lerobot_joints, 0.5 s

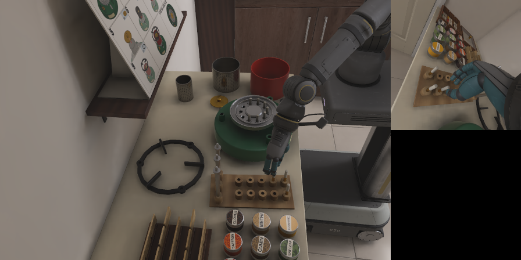R joints -79 37 -31 91 49 25 -41, 356 468 87, 0 0 -100, 49 87 0, 20, tips 13 23 104, 20 56 105, 6 56 105. Torso joints 498. Base. Camera 427 1001 775, 17 -68 -71, -98 -16 -9
{"j1.pos": -78.6, "j2.pos": 36.8, "j3.pos": -30.9, "j4.pos": 90.9, "j5.pos": 48.9, "j6.pos": 25.0, "j7.pos": -40.8, "grip.pos": 25, "thumb_x.pos": 12.5, "thumb_y.pos": 23.2, "thumb_z.pos": 104.3, "index_x.pos": 20.4, "index_y.pos": 56.3, "index_z.pos": 104.8, "middle_x.pos": 5.5, "middle_y.pos": 55.7, "middle_z.pos": 105.2, "t1.pos": 498.4, "forward.pos": 0.0, "left.pos": 0.0, "turn_left.pos": 0.0}

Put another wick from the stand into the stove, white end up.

{"j1.pos": -76.2, "j2.pos": 38.1, "j3.pos": -27.5, "j4.pos": 91.9, "j5.pos": 51.2, "j6.pos": 22.0, "j7.pos": -44.1, "grip.pos": 7, "thumb_x.pos": 12.6, "thumb_y.pos": 30.9, "thumb_z.pos": 104.3, "index_x.pos": 20.4, "index_y.pos": 48.8, "index_z.pos": 104.9, "middle_x.pos": 5.5, "middle_y.pos": 46.1, "middle_z.pos": 105.3, "t1.pos": 498.5, "forward.pos": 0.0, "left.pos": 0.1, "turn_left.pos": 0.0}
